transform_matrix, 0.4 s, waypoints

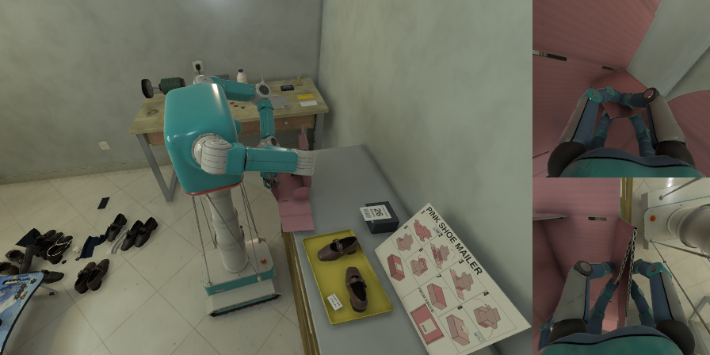R 276 -26 891, 20 -3 -98, -57 81 -14, 24, tips 0 -20 122, 17 0 122, 0 17 121, -14 0 121. L 425 78 882, 60 -9 -79, 41 89 21, 0, tips 0 5 117, 8 0 120, 0 -9 121, -9 0 120. Base. Camera 53 -998 1842, 14 73 -67, 97 -25 -6
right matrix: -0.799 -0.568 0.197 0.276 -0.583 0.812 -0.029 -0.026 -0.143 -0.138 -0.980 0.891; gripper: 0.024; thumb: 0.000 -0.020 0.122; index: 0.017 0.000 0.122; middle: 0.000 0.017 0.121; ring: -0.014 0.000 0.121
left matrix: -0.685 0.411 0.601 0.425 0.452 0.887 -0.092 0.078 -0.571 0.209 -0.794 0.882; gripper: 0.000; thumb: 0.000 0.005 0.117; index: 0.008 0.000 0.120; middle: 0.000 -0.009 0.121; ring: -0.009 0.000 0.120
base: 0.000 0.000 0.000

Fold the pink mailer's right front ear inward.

right matrix: -0.806 -0.558 0.196 0.276 -0.574 0.818 -0.031 -0.028 -0.143 -0.138 -0.980 0.894; gripper: 0.033; thumb: 0.000 -0.025 0.123; index: 0.022 0.000 0.123; middle: 0.000 0.021 0.122; ring: -0.020 0.000 0.122
left matrix: -0.690 0.412 0.595 0.426 0.443 0.891 -0.103 0.078 -0.572 0.192 -0.797 0.879; thumb: 0.000 -0.014 0.101; index: -0.027 0.000 0.084; middle: 0.000 0.026 0.084; ring: 0.026 0.000 0.083
